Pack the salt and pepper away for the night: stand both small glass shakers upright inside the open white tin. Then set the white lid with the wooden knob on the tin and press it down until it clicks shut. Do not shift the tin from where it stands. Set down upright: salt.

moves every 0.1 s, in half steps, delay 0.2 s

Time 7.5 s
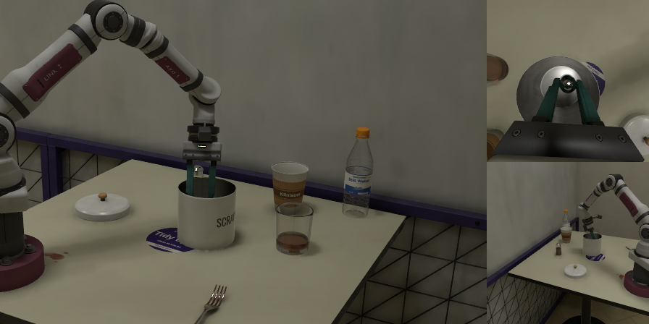C519 R482653606500594466400500501032

hold
hold
hold
R500474500
R500446500
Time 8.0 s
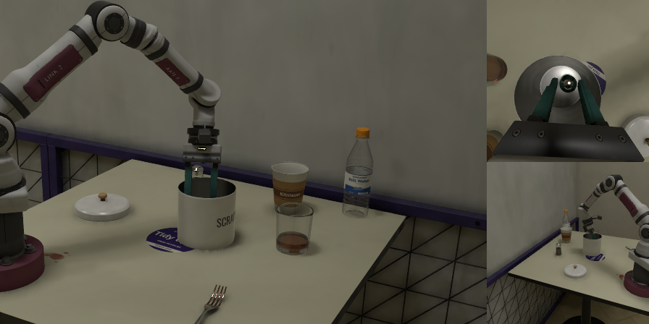C519 R483653606500594466400500501040

R500430502
R499426504502506500522
R491430520508526501500
R485438539514550499500
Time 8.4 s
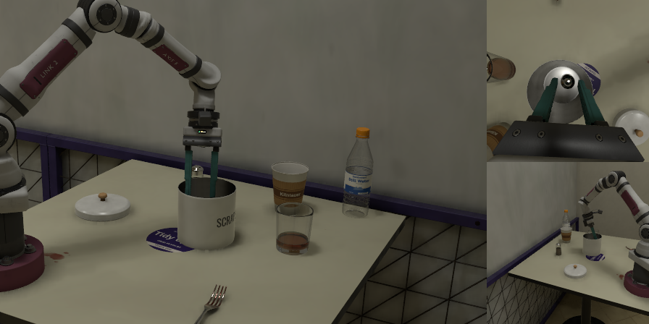C519 R483644606500594466400500501040

R478456559522574496500
R475472572527592491500
R477484575524600489500
R479490575521602492500
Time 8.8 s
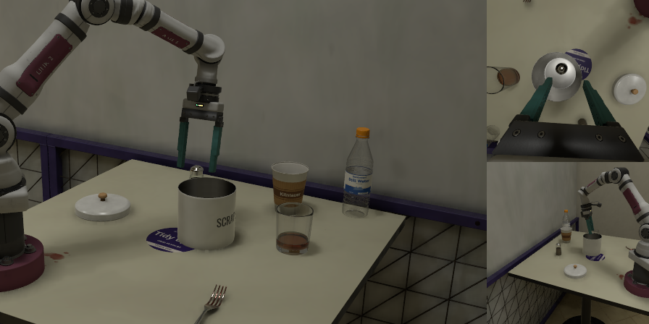C519 R479630616491598480409501542062

R481494573517604495500
R482498568516606499500
R486500566517604505500
R488502565520602509500
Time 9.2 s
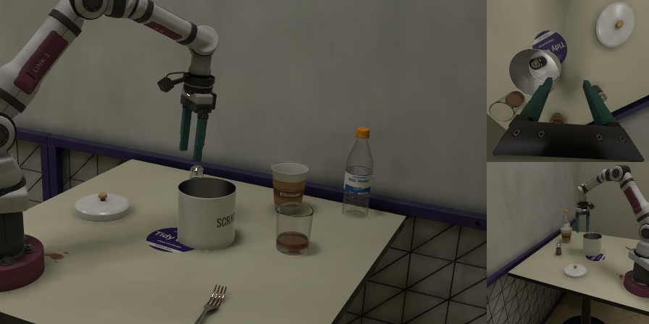C519 R475628631491600501461496592062

R491506561520602509500
R494508556518604511500
R497512551515604516500
R500516547515604517500
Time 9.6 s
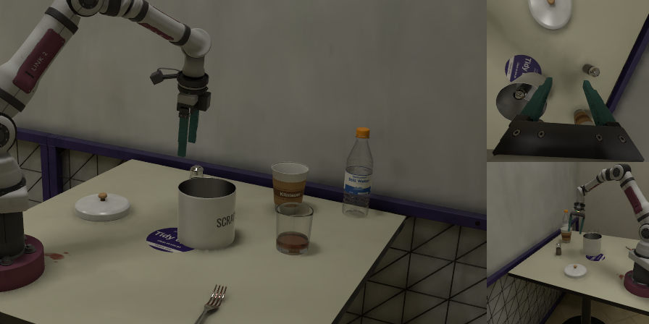C519 R472629644494598520534484593062

R504522542516602521500
R505524540519600525500
R507528539523598524500
R509532539524594522500
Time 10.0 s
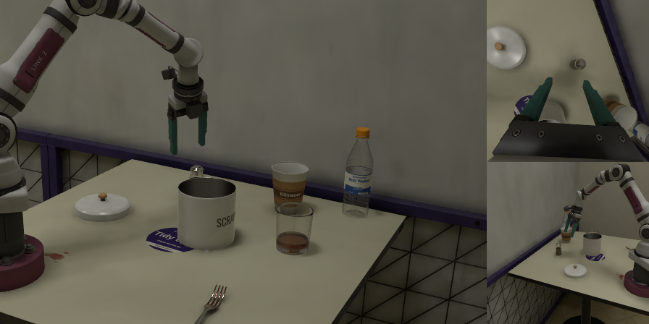C519 R473633653500595533589486543062

R510534535523580516500
R512536532520562510500
R511534524515540503500
R507528517508522501500
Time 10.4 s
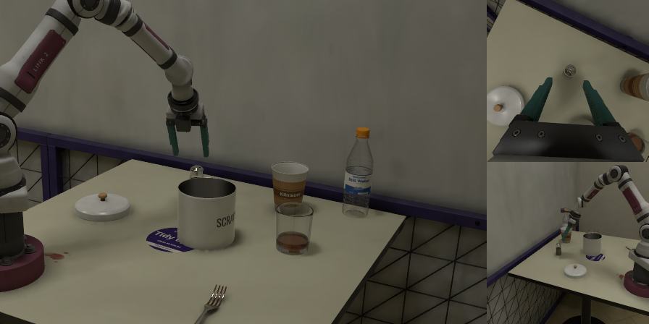C519 R474639661511589545598497482062

R504514509
R501506504
hold
hold
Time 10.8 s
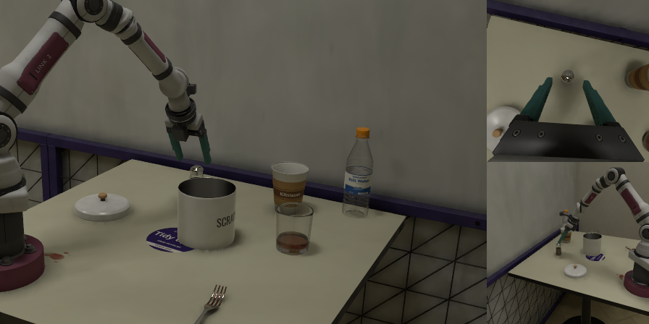C519 R476643664516587547595500468062

R501514506500500500488
R505528513
R505534517
R505534517
